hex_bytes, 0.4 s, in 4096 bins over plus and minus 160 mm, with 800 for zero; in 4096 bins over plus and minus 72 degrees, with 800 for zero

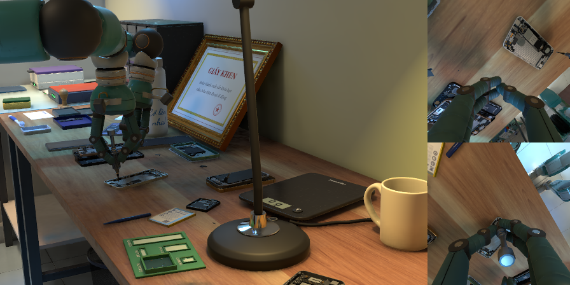R -205 316 1156, 0 100 0, -99 0 13, 3, tips 0 -10 145, 12 9 146, -12 12 145. L -202 335 1324, -20 95 -24, -33 -29 -90, 0, tips 0 4 144, 12 -4 147, -12 -5 146. Base. Camera 391, -1 25 97, 100 2 0

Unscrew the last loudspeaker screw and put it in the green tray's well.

7F5819801800803CD3FFF800800800800800800800800800800800800800800800FFF800800800800800800800800800800800800
